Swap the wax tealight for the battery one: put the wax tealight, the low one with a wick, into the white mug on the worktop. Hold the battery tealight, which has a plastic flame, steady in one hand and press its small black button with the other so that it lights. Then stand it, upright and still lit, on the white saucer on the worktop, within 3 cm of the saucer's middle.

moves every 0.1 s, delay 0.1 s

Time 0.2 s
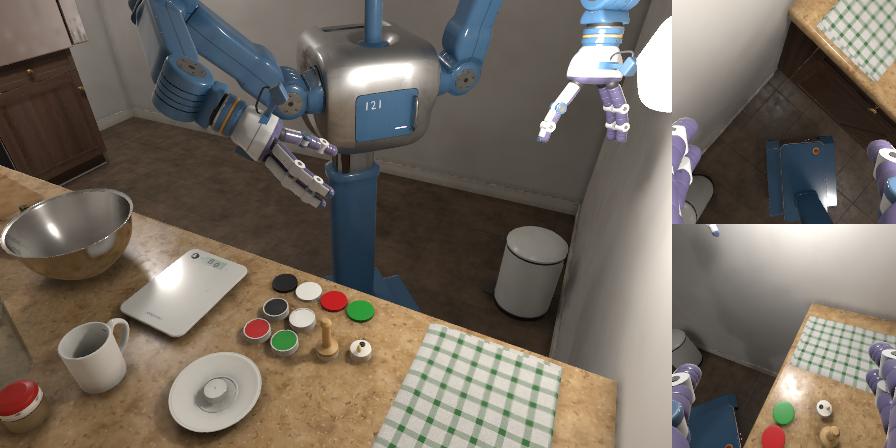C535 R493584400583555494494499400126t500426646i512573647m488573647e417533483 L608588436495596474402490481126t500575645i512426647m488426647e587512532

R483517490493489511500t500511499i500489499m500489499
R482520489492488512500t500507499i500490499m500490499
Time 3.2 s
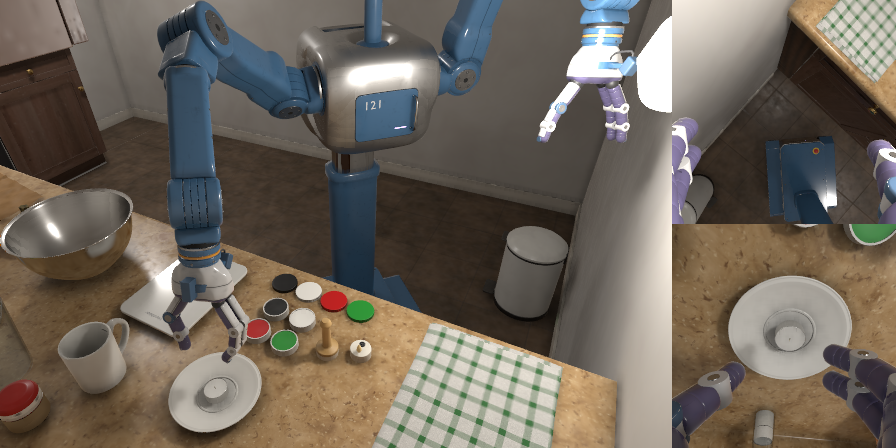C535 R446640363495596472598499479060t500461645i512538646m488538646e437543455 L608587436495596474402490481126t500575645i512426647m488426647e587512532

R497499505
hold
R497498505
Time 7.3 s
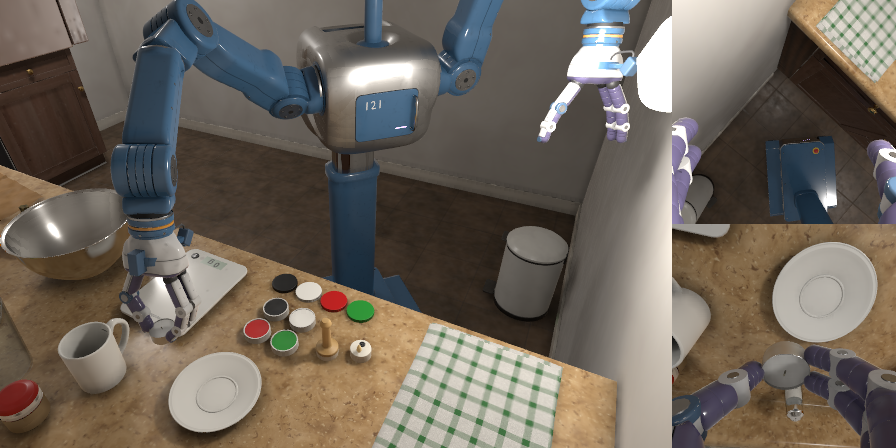C535 R429625362493595471597499475030t500476646i512523647m488523647e430543460 L608587436495596474402490481126t500575645i512426647m488426647e587512532

R445499518501502501500
R445499518501503501500
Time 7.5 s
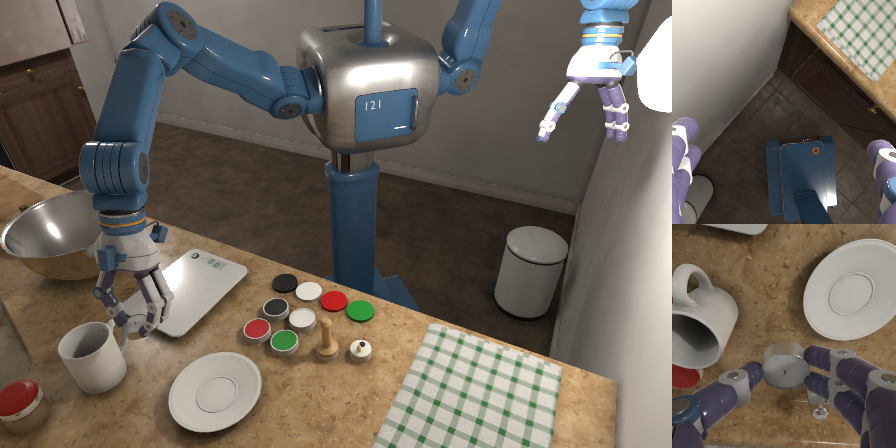C535 R416625365493596471597499475030t500476646i512523647m488523647e419547465 L608587436495596474402490481126t500575645i512426647m488426647e587512532

R446499519
R452499518
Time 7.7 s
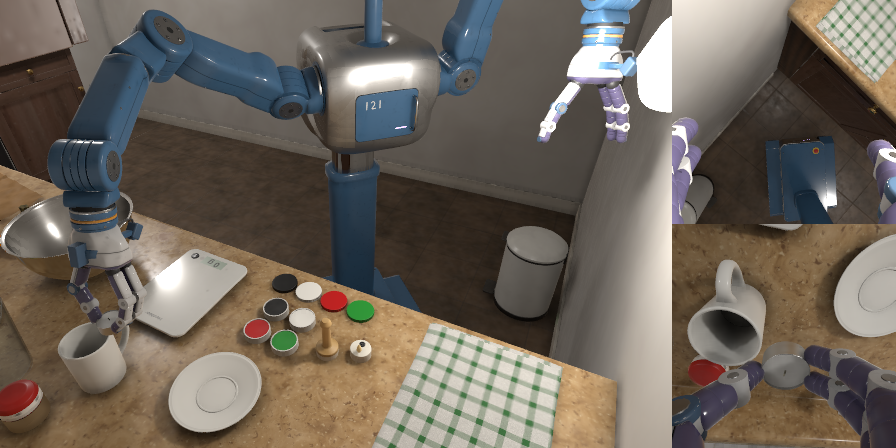C535 R407625366493596472596499473030t500476646i512523647m488523647e415549466 L608588436495596474402490481126t500575645i512426647m488426647e587512532

R460499517
R476499513500502501500
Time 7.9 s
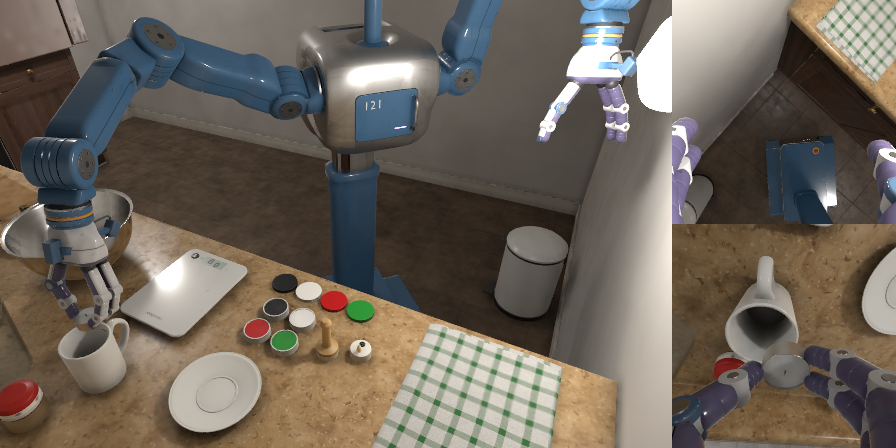C535 R398625369493596472596500473030t500476646i512523647m488523647e411553468 L608587436495596474402490481126t500575645i512426647m488426647e587512532

hold
hold
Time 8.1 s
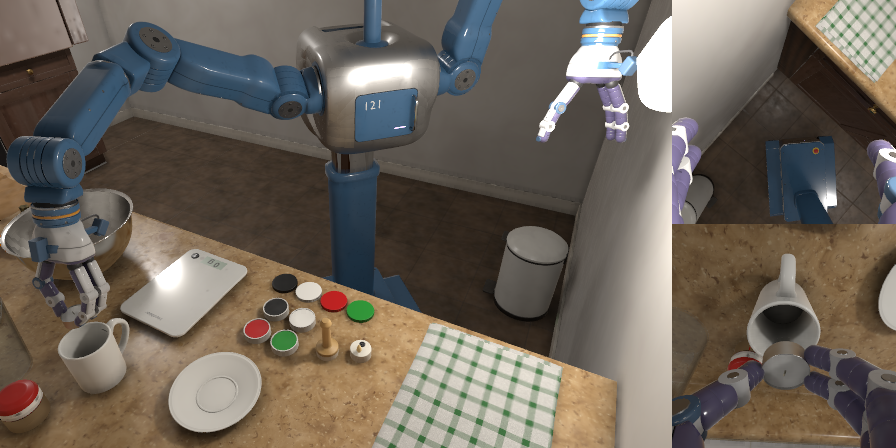C535 R394626370492596472596500472030t500476646i512523647m488523647e408555470 L608587436495596474402490481126t500575645i512426647m488426647e587512532

hold
R499508506
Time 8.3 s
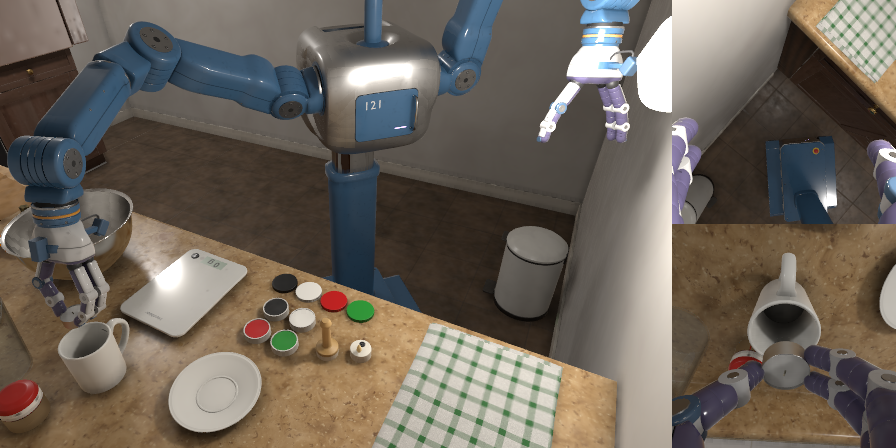C535 R394625369492596472596500472030t500476646i512523647m488523647e408555470 L608588436495596474402490481126t500575645i512426647m488426647e587512532

R498518505501500500500
R498521506
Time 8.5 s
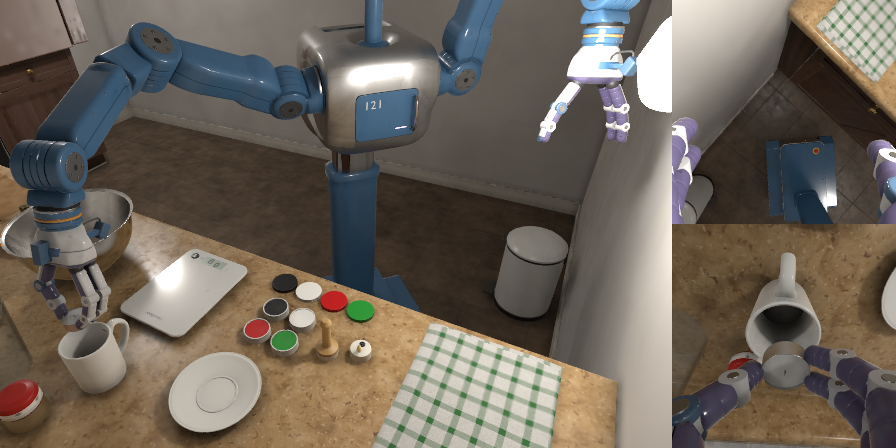C535 R394628369492596472596500472030t500476646i512523647m488523647e409555469 L608587436495596474402490481126t500575645i512426647m488426647e587512532

R499518506
R499513507
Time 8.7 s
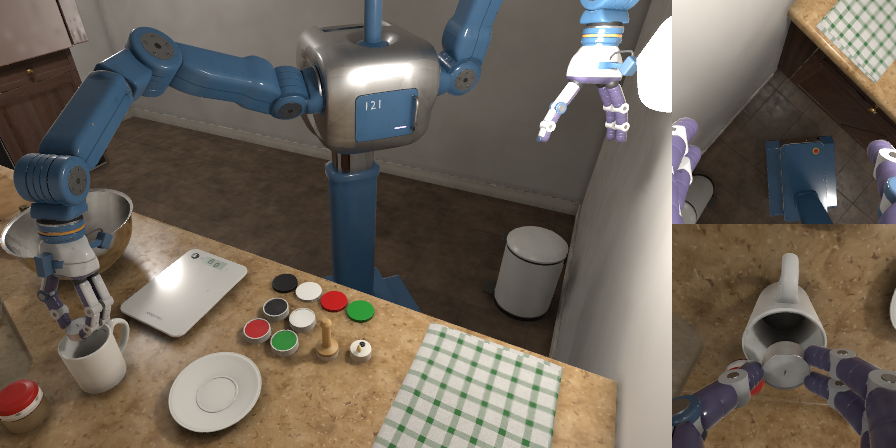C535 R394633369492596473596500473030t500476646i512523647m488523647e409556468 L608587436495596474402490481126t500575645i512426647m488426647e587512532

R499509508
hold
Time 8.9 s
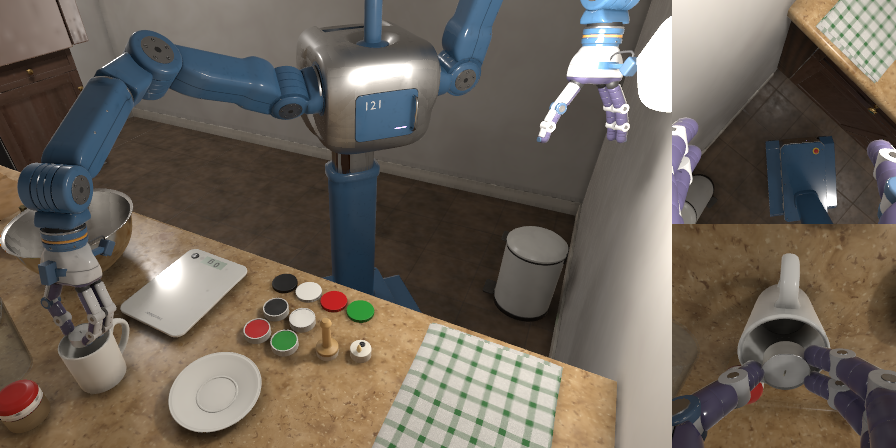C535 R394636368492596473596500473030t500476646i512523647m488523647e409558467 L608588436495596474402490481126t500575645i512426647m488426647e587512532

R499500508
hold
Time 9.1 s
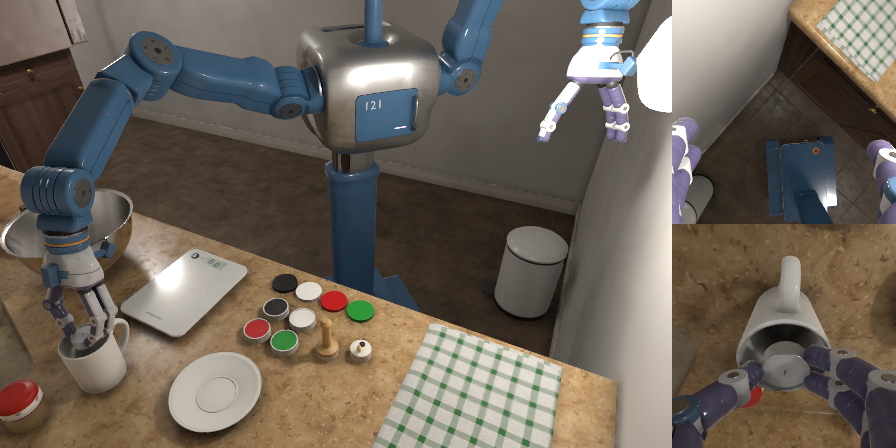C535 R394637369492596472596500473030t500476646i512523647m488523647e409558467 L608587436495596474402490481126t500575645i512426647m488426647e587512532

hold
Rt500508497i500494498m500493498
Rt500503499i500498499m500498499
Rt500499500i500501500m500501500
Rt500497500i500503500m500503500
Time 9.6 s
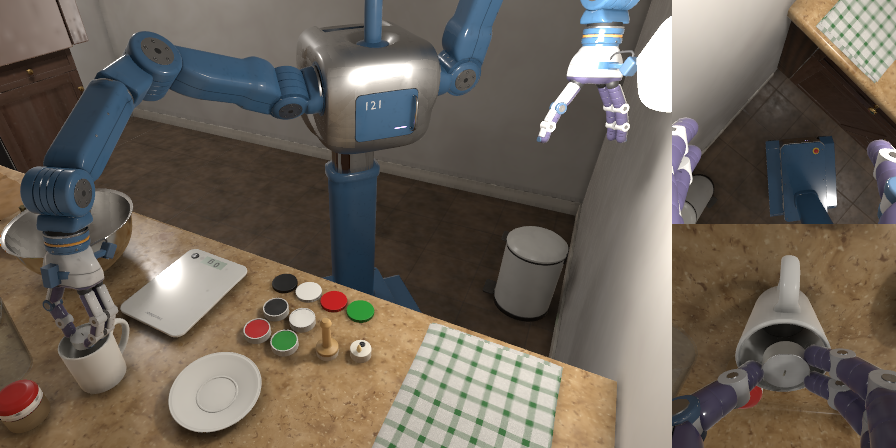C535 R394637368492596472596500473031t500475646i512524646m488523647e409558467 L608587436495596474402490481126t500575645i512426647m488426647e587512532

Rt500495500i500505500m500505500
Rt500494500i500506500m500506500
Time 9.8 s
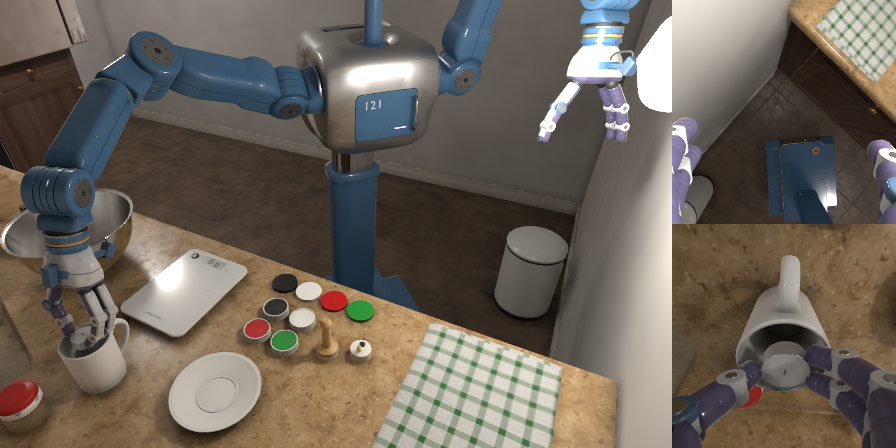C535 R394637368492596472596500473035t500473646i512526647m488525647e409558467 L608587436495596474402490481126t500575645i512426647m488426647e587512532

Rt500496500i500504500m500504500
Rt500499500i500501500
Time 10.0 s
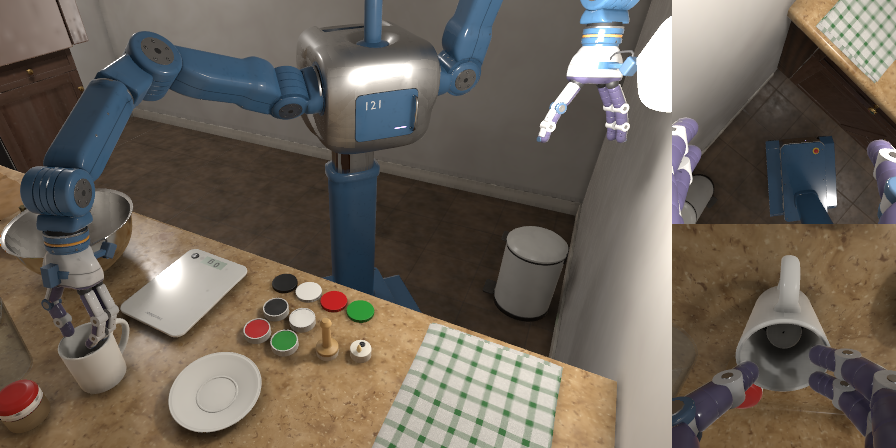C535 R394637368492596472596500473042t500470646i512529647m488529647e409558467 L608587436495596474402490481126t500575645i512426647m488426647e587512532

Ri500501500
hold
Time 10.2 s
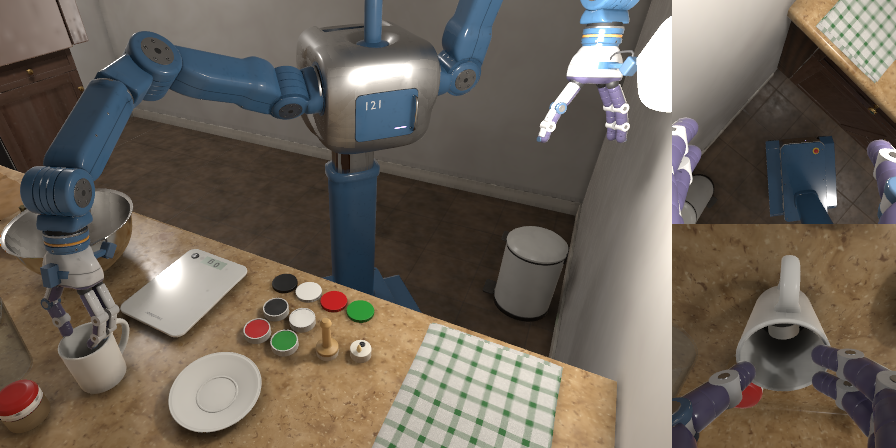C535 R394637368492596472596500473043t500469646i512529646m488530647e409558467 L608587436495596474402490481126t500575645i512426647m488426647e587512532

hold
R507487510500498497500t500491500i500510500m500508500 L494504496499502500500
R516476511500497494500i500512500 L488510490499505499500
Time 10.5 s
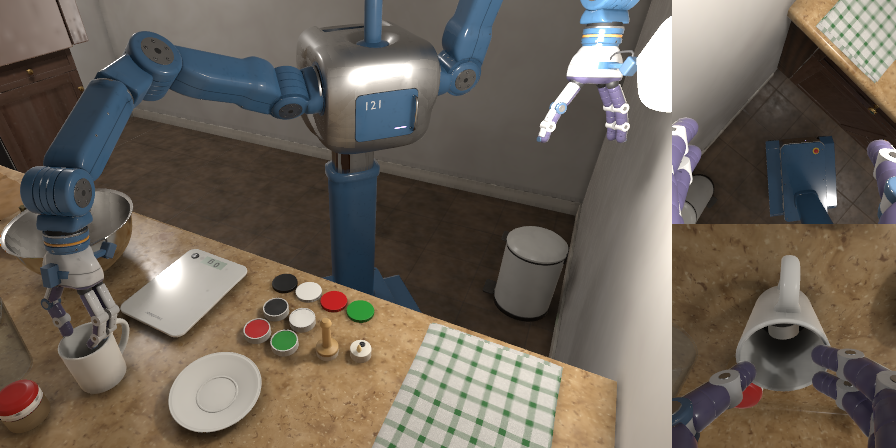C535 R395635369494596472597499474046t500468646i512531646m488531647e409557467 L607588435495596473402490482126t500575645i512426647m488426647e586512531

R527472513500498492500t500493500i500509500 L483516485498507499500
R537476515500500491500i500503500 L481518481497508499500
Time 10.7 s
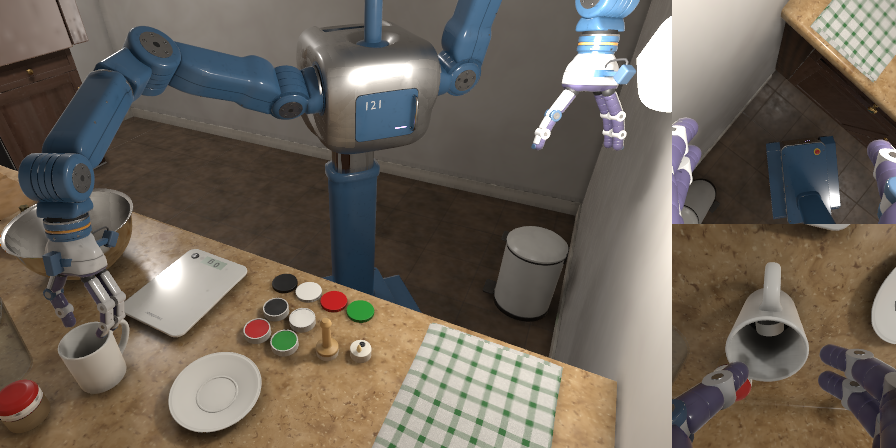C535 R399631369498596472597495476057t500462646i512538647m488536647e408556469 L605591432495596473401491486126t500575645i512426647m488426647e585512529

R544483516500504491500 L479521480496510499500
R546491515501507492500i500499500 L479521480494511500500
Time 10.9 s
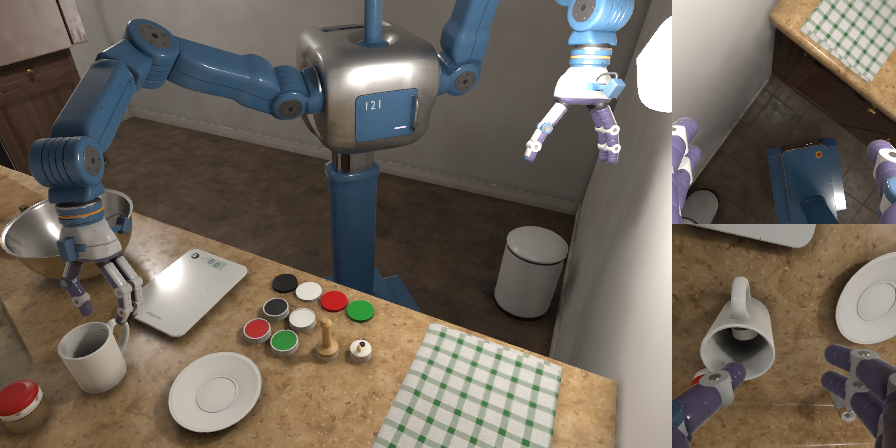C535 R411625372505596471596487474060t500461646i512539646m488537647e407553473 L600596426494596471400492495126t500575645i512426647m488426647e580513522

R547496515501509493500 L479521480493510501500
R548499514501511494500 L480521480492509501500
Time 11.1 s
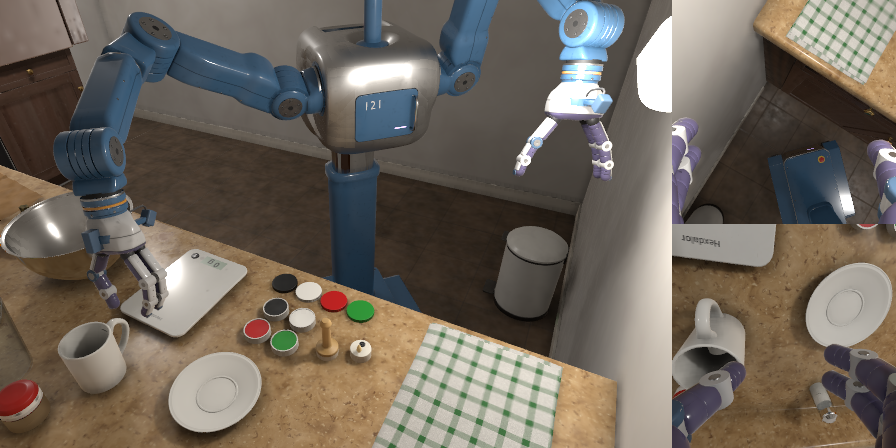C535 R422624373508595471593483468060t500461646i512539647m488538647e408550474 L595601421491594468400492503126t500575645i512426647m488426647e577515517

R547502514500512495500 L479521479492509502500
R549504514500513496500 L478521478493509502500
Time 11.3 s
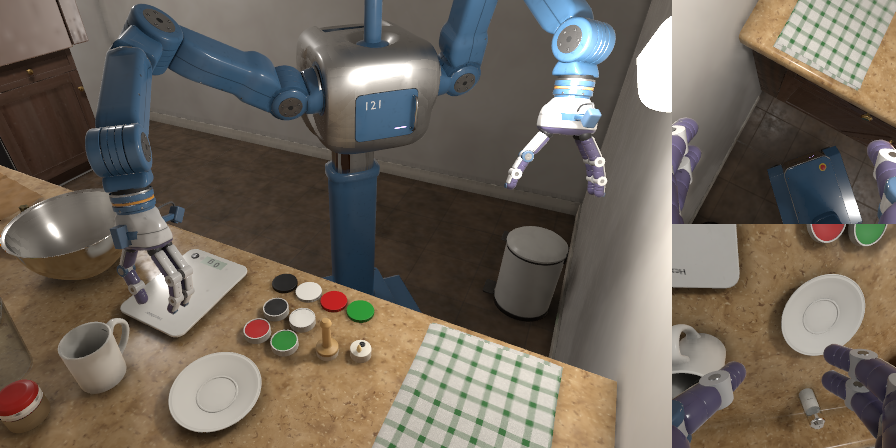C535 R430624375508595470590481462060t500461646i512538647m488538647e409548474 L592605418489593464401492508126t500575645i512426647m488426647e575515516

R549505513501513497500 L478521478494509503500
R549506511501513498500 L478520479494510504500
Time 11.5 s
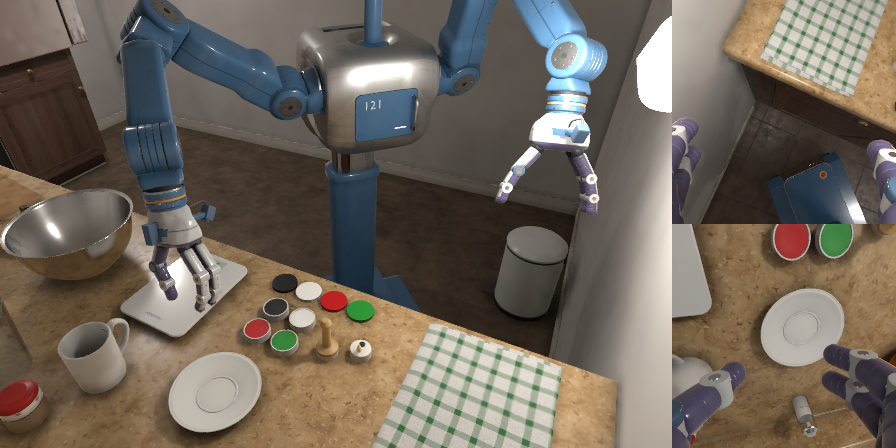C535 R443625377507595469585478452060t500461646i512538647m488538647e417541473 L587610411485591461402490516126t500575645i512426647m488426647e572519508

R549506511501513499500 L479520479495511505500
R550507511501513499500 L478520478496511505500
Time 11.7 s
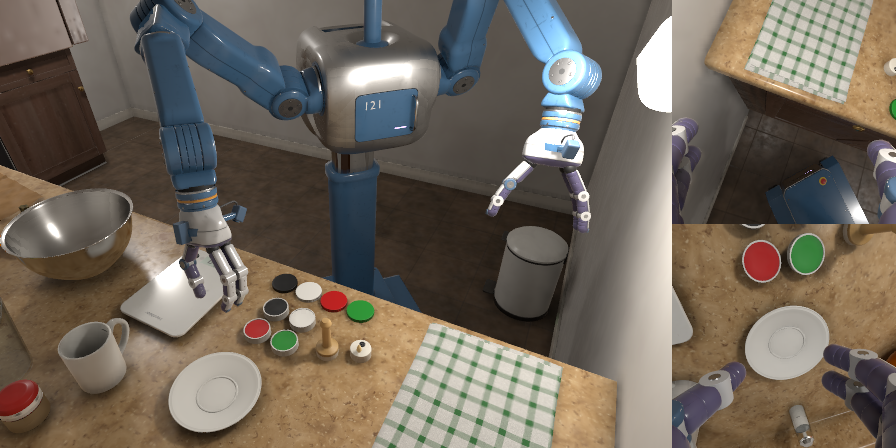C535 R451626378505595469581478446060t500461646i512538647m488538647e421538472 L583614407481589459403489522126t500575645i512426647m488426647e572521506

R550508510500512500500 L478519477498512505500
R550510509500511501500 L478518477499512505500
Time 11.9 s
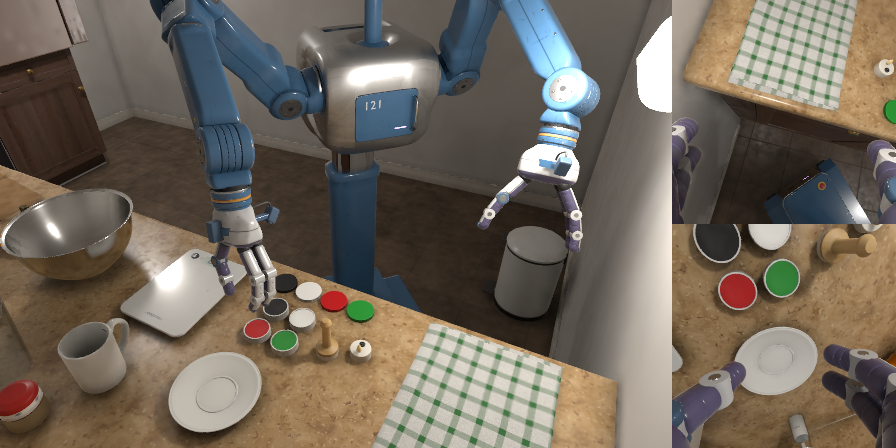C535 R462628379502595469575479438060t500461646i512538647m488538647e432532469 L579618402475588460406486530126t500575645i512426647m488426647e572524500

R550512508501510502500 L478518478500512506500
R550513507501509503500 L479516479500511505500
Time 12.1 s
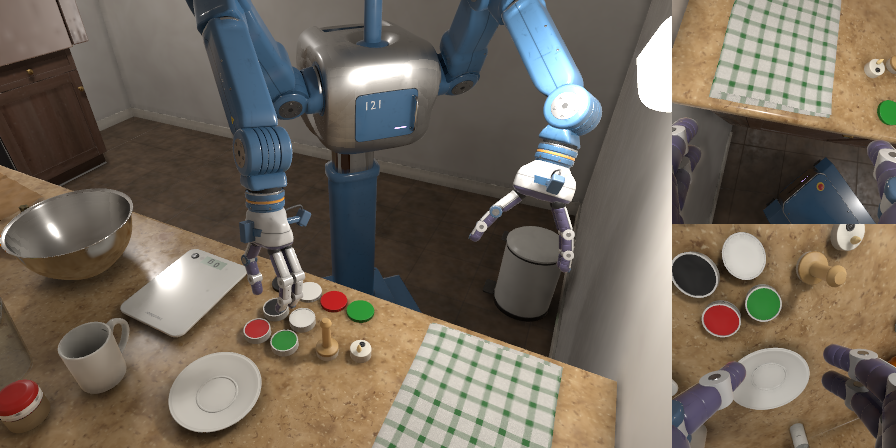C535 R473630381497595470571480432060t500461646i512538647m488538647e447527467 L574622396468587462409483538126t500575645i512426647m488426647e573530494

R551514506501508504500 L481513482501510504500
R550516505501506504500 L484510486501507504500
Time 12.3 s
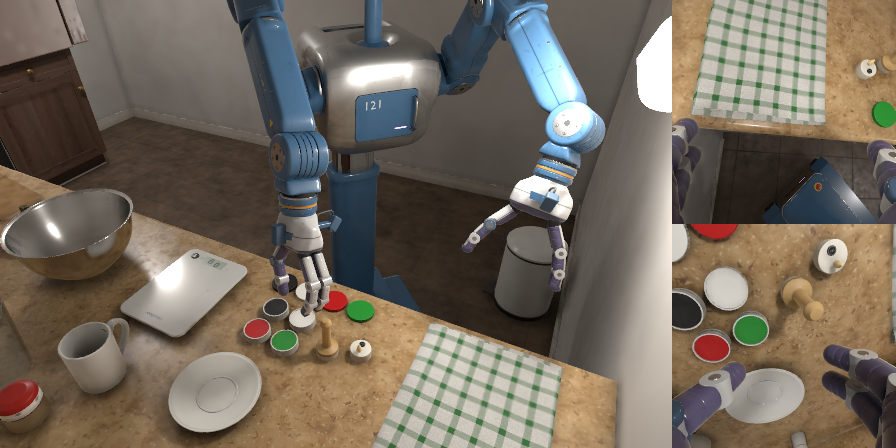C535 R483633382492595471566483427060t500461646i512538647m488538647e462526465 L570626391463586466413480545126t500575645i512426647m488426647e574535488

R549518504501504505500 L490505494500504503500
R547519502502502506500 L496500500
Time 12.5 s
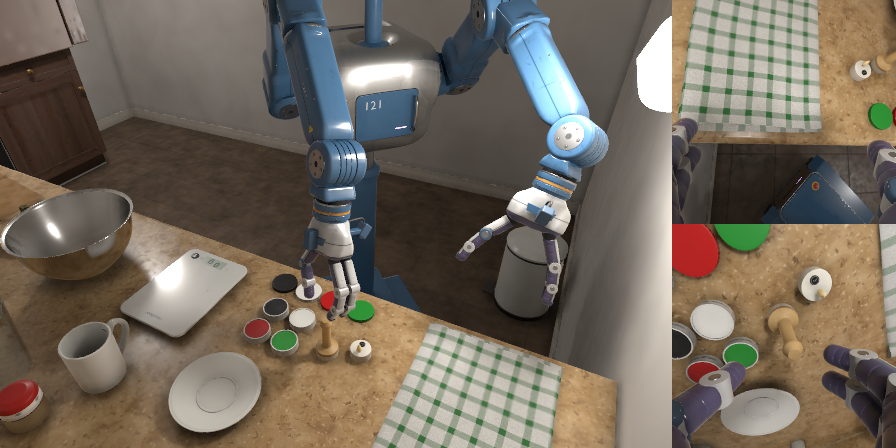C535 R496637383485595472563488424060t500461646i512538647m488538647e485529465 L567628388459586469416477549126t500575645i512426647m488426647e575541483

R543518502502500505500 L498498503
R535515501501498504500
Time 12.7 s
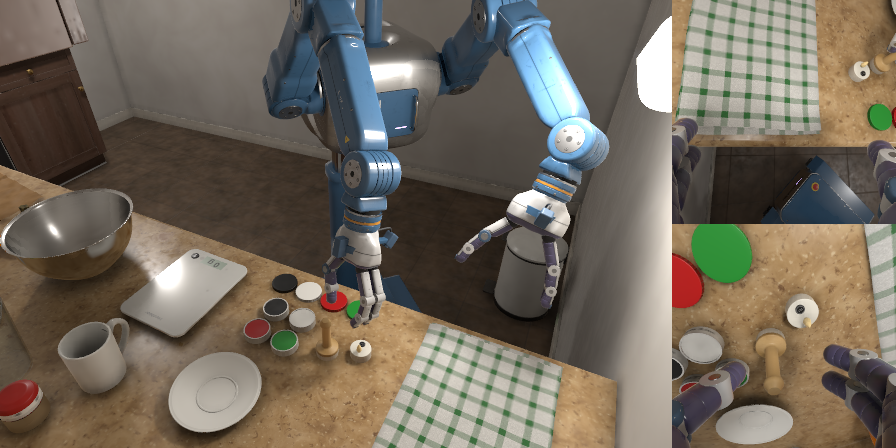C535 R505641383480594474563492423060t500461646i512538647m488538647e496535464 L567628388459585469416477549126t500575645i512426647m488426647e575541483

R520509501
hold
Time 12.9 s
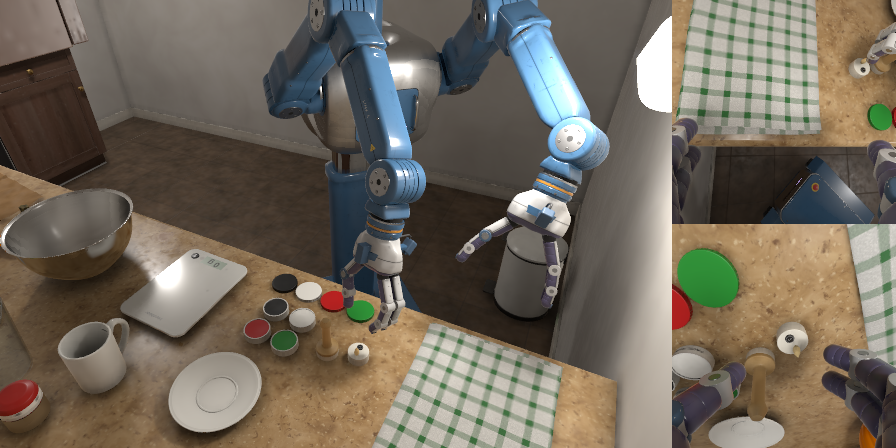C535 R510644383478594474564494424060t500461646i512538647m488538647e501538464 L568628388458585469416477549126t500575645i512426647m488426647e575541483

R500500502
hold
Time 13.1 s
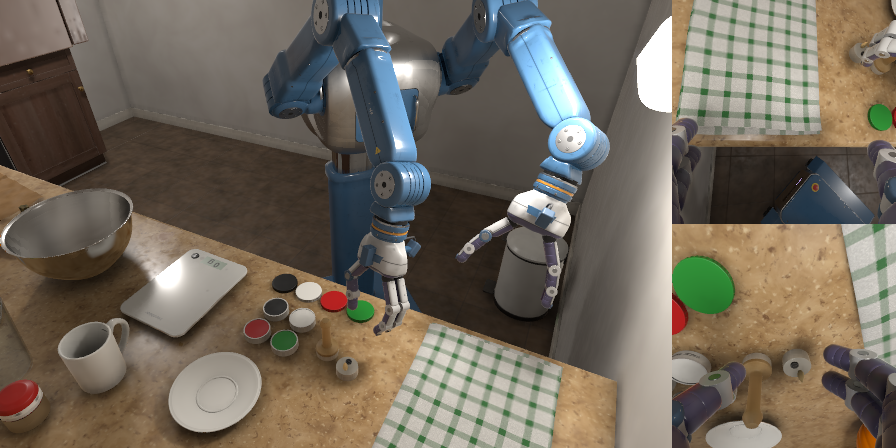C535 R510644383479594474564494424060t500461646i512538647m488538647e501538464 L567628388459585469416477549126t500575645i512426647m488426647e575541483

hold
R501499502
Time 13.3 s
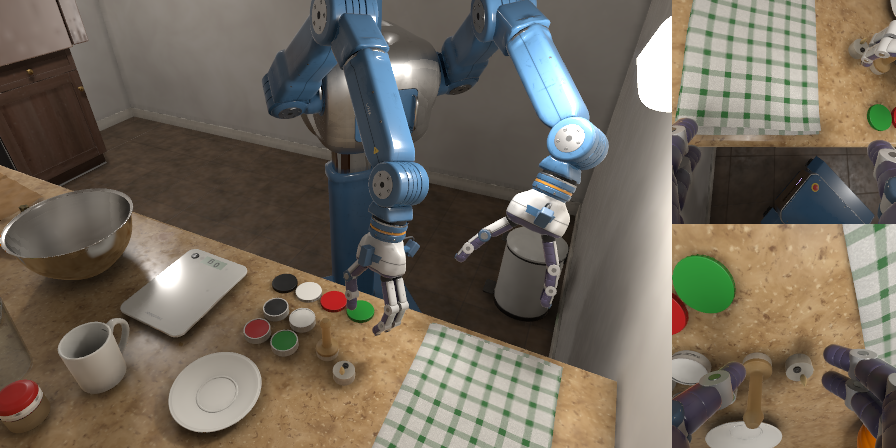C535 R510644383479594474564493424060t500461646i512538647m488538647e501538464 L567628388459585468416477549126t500575645i512426647m488426647e575541483

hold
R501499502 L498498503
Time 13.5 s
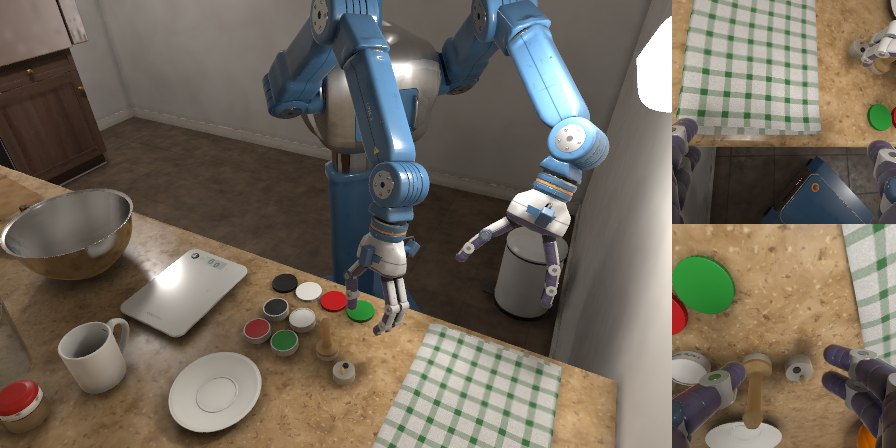C535 R510644383479594474564493424060t500461646i512538647m488538647e500538464 L567628388459585468416477549126t500575645i512426647m488426647e575541483

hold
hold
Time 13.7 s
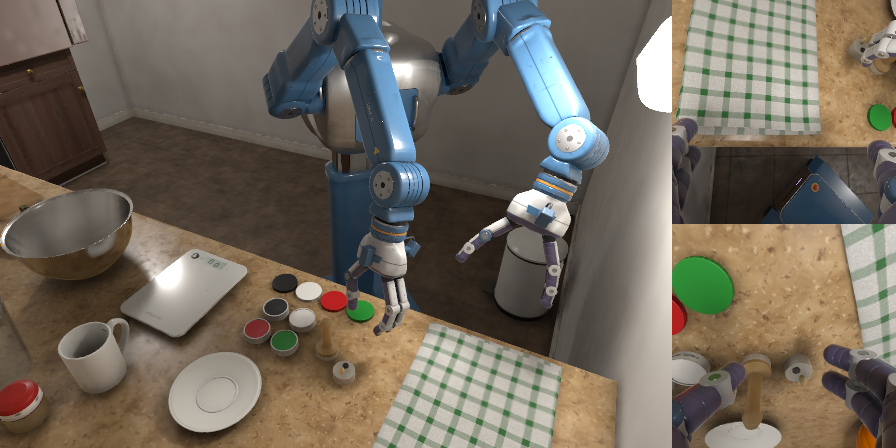C535 R510644382479594474565493424060t500461646i512538647m488538647e501538464 L567628388459585468416477549126t500575645i512426647m488426647e575541483

hold
R501494500501492501500
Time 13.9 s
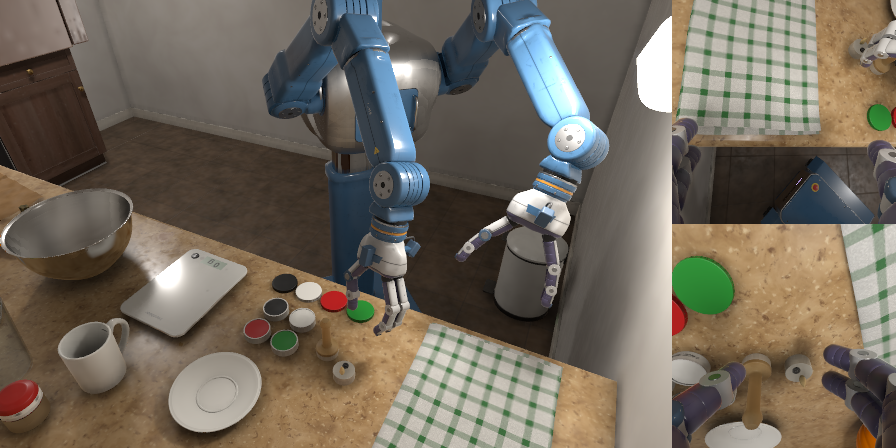C535 R510644383479594474565493424060t500461646i512538647m488538647e501538464 L567628388459585468416477549126t500575645i512426647m488426647e575541483

R501489497502484501500
R501487496501481501500
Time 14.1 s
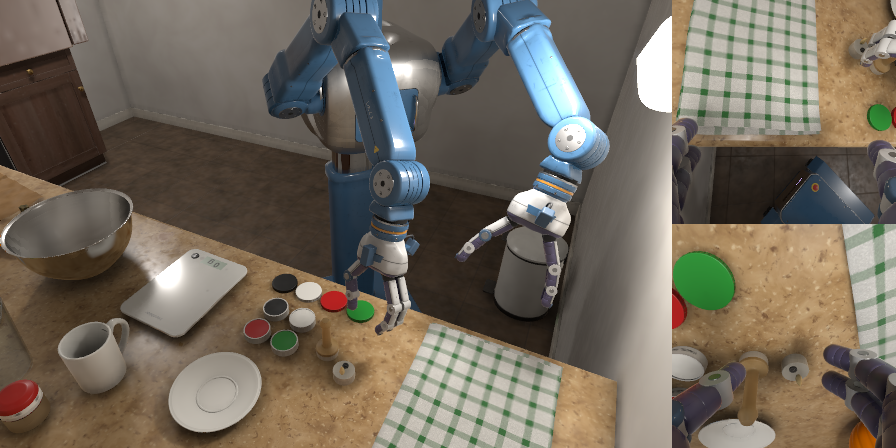C535 R511643382480594473570495429060t500461646i512538647m488538647e500538464 L567628388459585468416477549126t500575645i512426647m488426647e575541483

R500488497501481501500
R500487497501481502500
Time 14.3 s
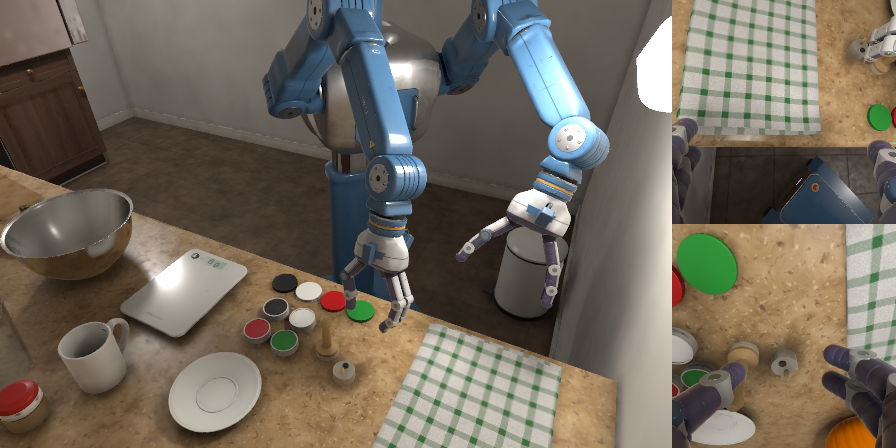C535 R511640380483594471580496440060t500461646i512538647m488538647e499536464 L567628388459585468416477549126t500575645i512426647m488426647e575541483

R499488496502481502500
R498489494502481501500
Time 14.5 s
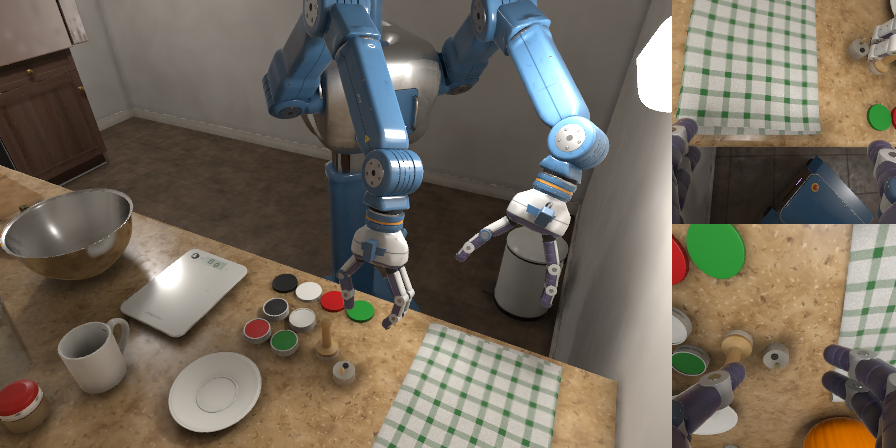C535 R511638379486594470587498452060t500461646i512538647m488538647e497535465 L567628388459585468416477549126t500575645i512426647m488426647e575541483

R496490493501481501500
R493493494501481501500
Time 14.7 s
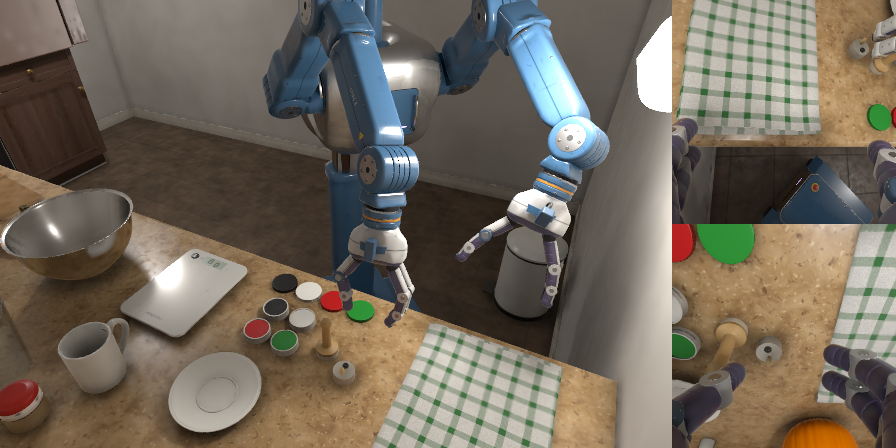C535 R511636377490595470593499464060t500461646i512538647m488538647e495534464 L567628388458585468416477549126t500575645i512426647m488426647e575541483

R491496495501481502500
R490499495501481502500
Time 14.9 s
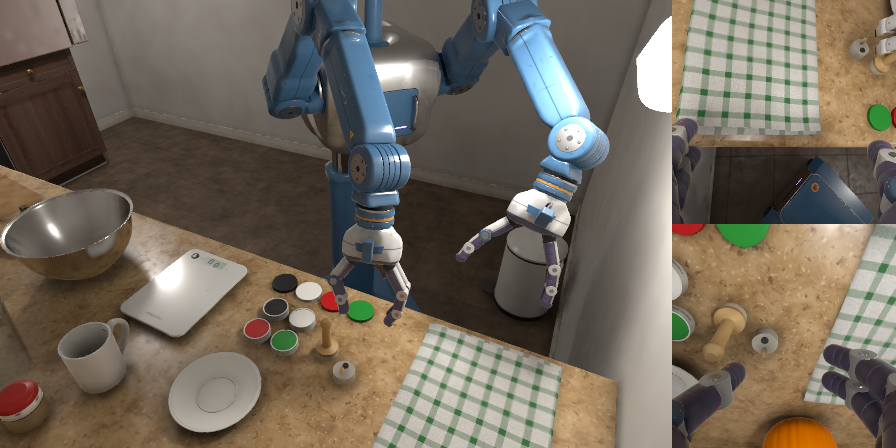C535 R509635376493595470597500478060t500461646i512538647m488538647e492533463 L567628388459585468416477549126t500575645i512426647m488426647e575541483

R489503495501481501500
R488505497502481501500
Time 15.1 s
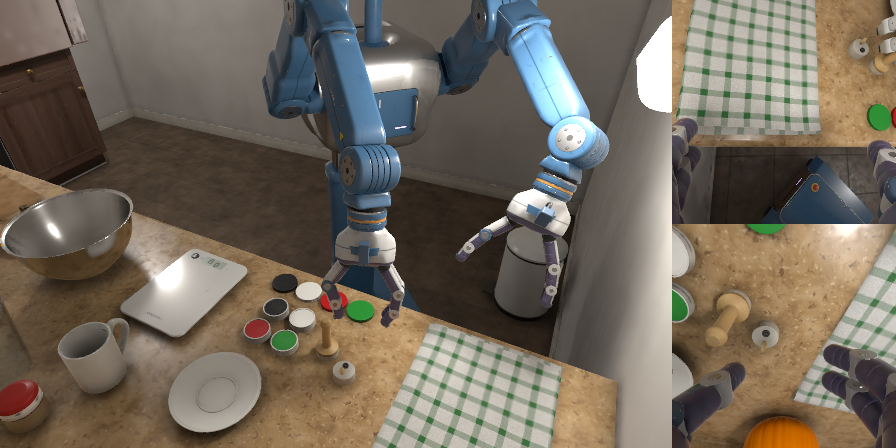C535 R507635374496595469600502492060t500461646i512538647m488538647e489533462 L567628388458585468416477549126t500575645i512426647m488426647e575541483

R488505498501481502500
R489506498501481502500
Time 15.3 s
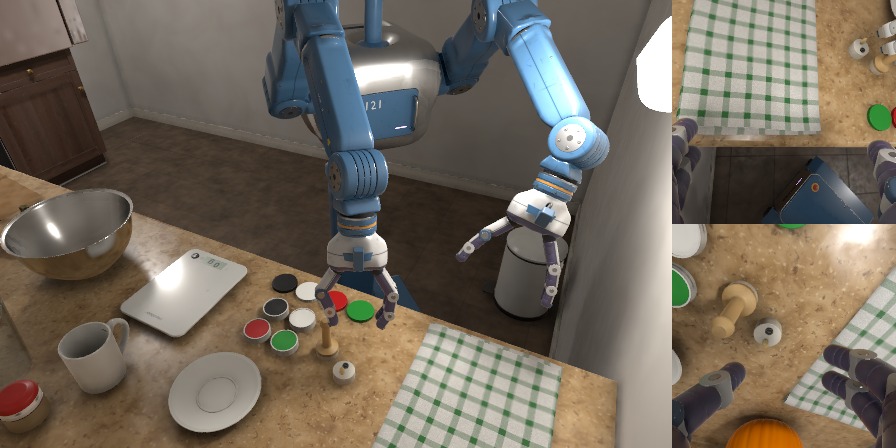C535 R505636373500596471600503507060t500461646i512538647m488538647e485533460 L567628388459585468416477549126t500575645i512426647m488426647e575541483

R490506499501482502500
R489507499501481502500
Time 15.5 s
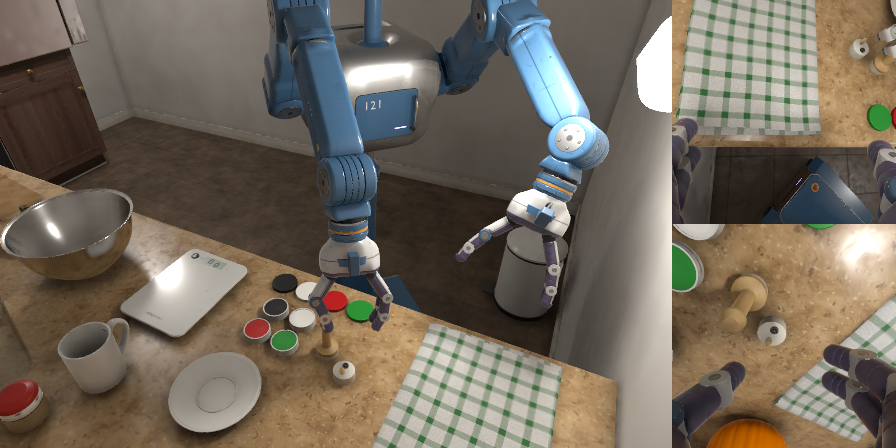C535 R502638372503596472597504524060t500461646i512538647m488538647e480535458 L567628388459585468416477549126t500575645i512426647m488426647e575541483

R489507499501481502500
R489507498501482501500
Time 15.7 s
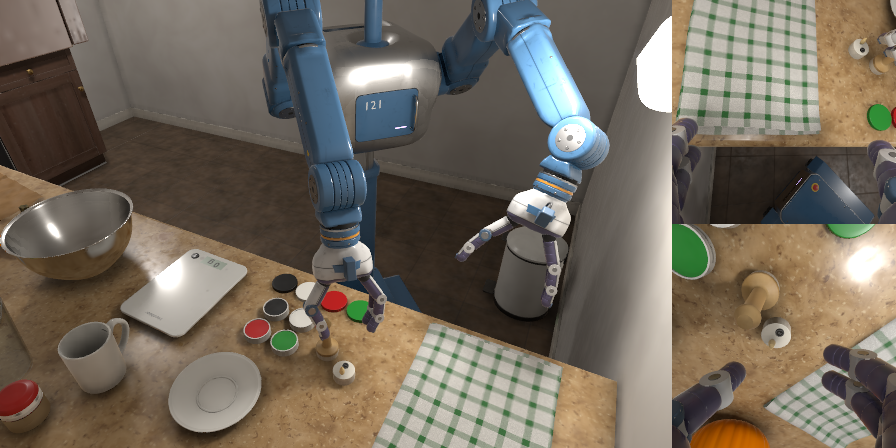C535 R500640371506596473593505538060t500461646i512538647m488538647e477536456 L567628388459585468416477549126t500575645i512426647m488426647e575541483

R490506499501483501500
R493503501501490501500
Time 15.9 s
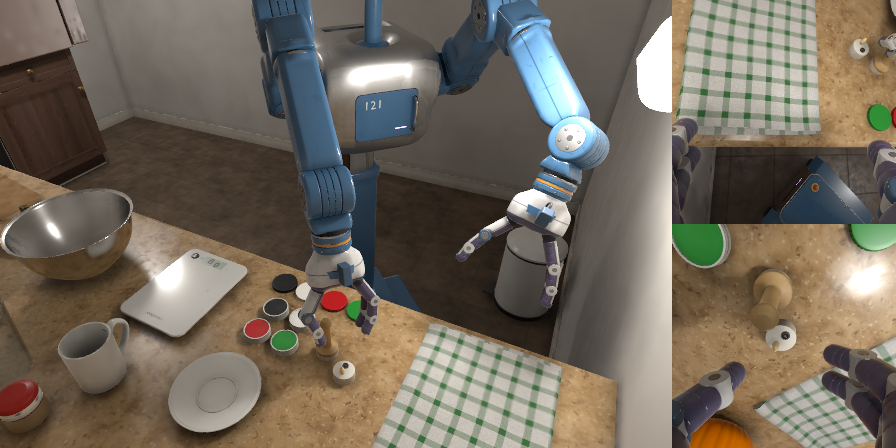C535 R499641371508596475588505547060t500461646i512538647m488538647e475536455 L567628388459585468416477549126t500575645i512426647m488426647e575541483

R497500502
hold
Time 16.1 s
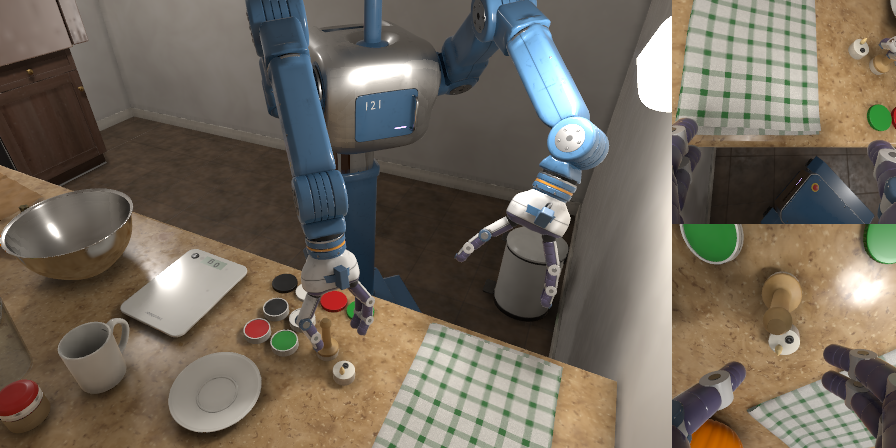C535 R497642371509597476585505552060t500461646i512538647m488538647e473537454 L567628388459585469416477549126t500575645i512426647m488426647e575541483

R500499502
R499501501t500504500i500495500m500496500
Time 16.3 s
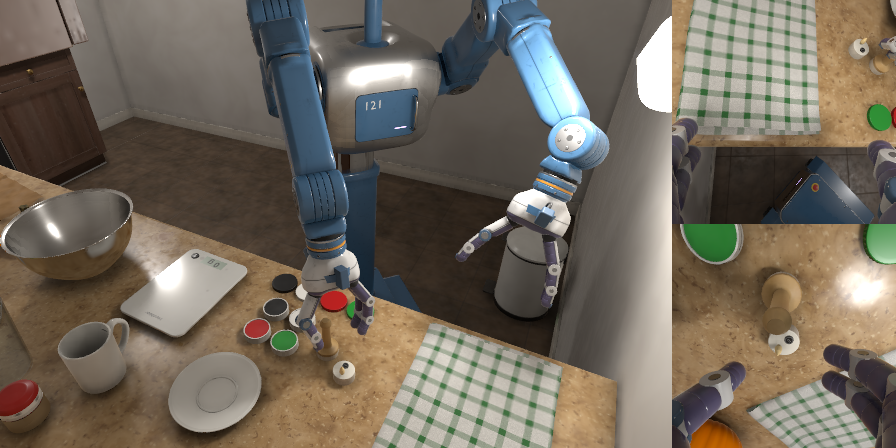C535 R498642371509597476585505552060t500461646i512538647m488538647e473537454 L567628388459585468416477549126t500575645i512426647m488426647e575541483

R499509499i500497500m500497500
R500519497i500496500m500496500
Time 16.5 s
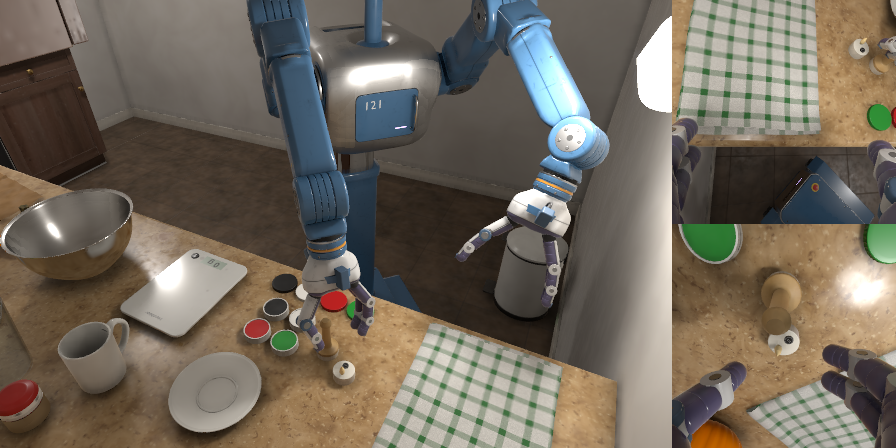C535 R498643370509597476585505552057t500463646i512536647m488536647e473538454 L567628388459585468416477549126t500575645i512426647m488426647e575541483

R501525495500499500500t500504499i500497499m500497499
R501526495t500501500i500499500m500499500
